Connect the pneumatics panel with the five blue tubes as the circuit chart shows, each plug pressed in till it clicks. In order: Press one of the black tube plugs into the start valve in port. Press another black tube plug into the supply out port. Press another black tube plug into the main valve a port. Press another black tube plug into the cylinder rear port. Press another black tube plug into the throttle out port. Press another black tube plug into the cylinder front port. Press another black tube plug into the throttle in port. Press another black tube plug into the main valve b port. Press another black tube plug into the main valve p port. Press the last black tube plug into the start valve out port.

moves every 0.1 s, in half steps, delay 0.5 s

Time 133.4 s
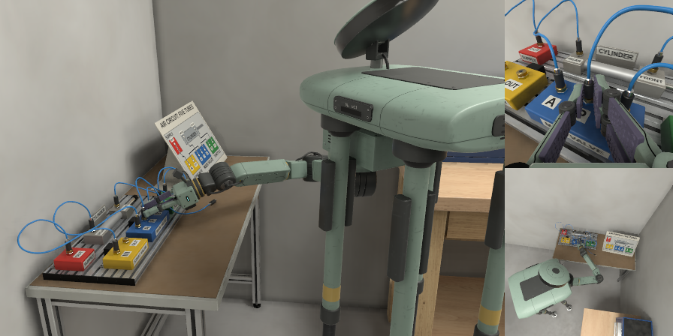C519 R419644569409533474472500596013e553634628

hold
R500494500500500500515
hold
R500496500
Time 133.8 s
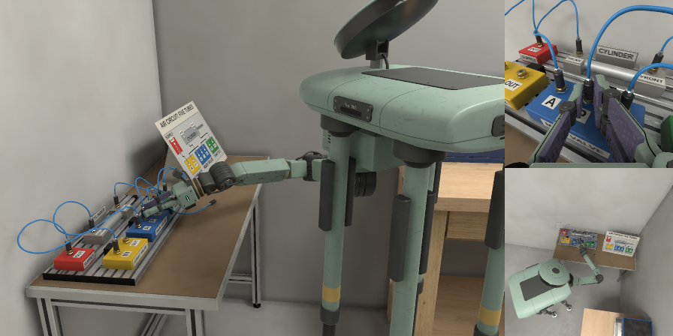C519 R419644569410534474472500596013e553634628

hold
hold
hold
R510496503
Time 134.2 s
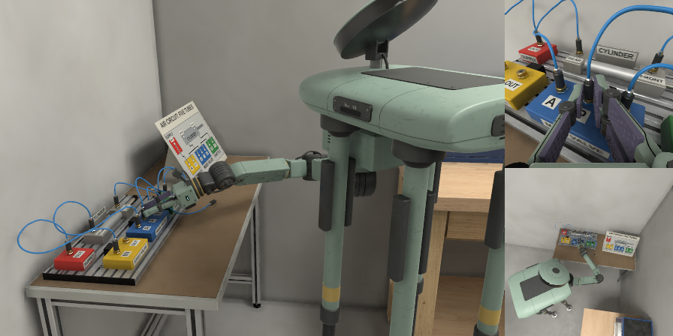C519 R419644569410534474472500596013e553633628

R526486508
R539476513502498497500
R541472516508496491500e536416518
R539472517513492485508
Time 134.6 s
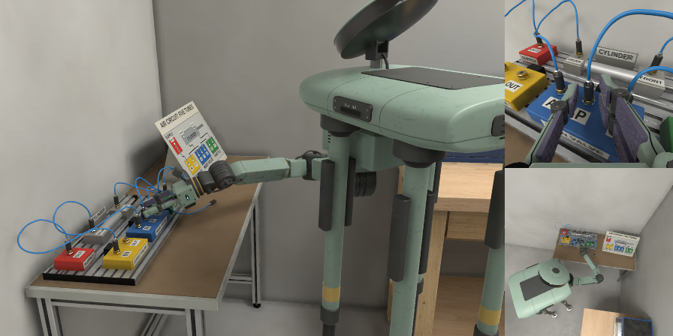C519 R419644569410534474472500596028e553633628

R538476519518488476500
R533480523520486472500
R531480527523486472500
R531482527523486472500
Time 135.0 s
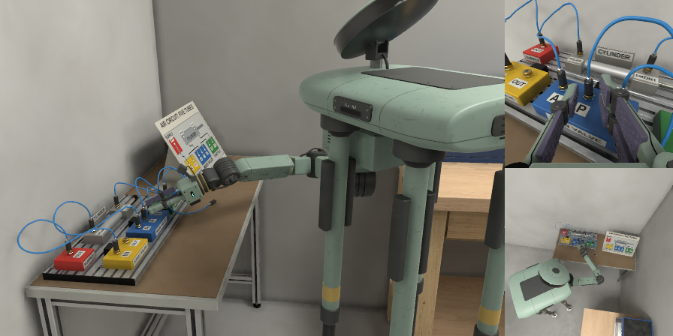C519 R424641570410535473472500596028e558630629

R532484529521486471500
R531486531521486471500
R530488533521486471500
R529492535522486469500
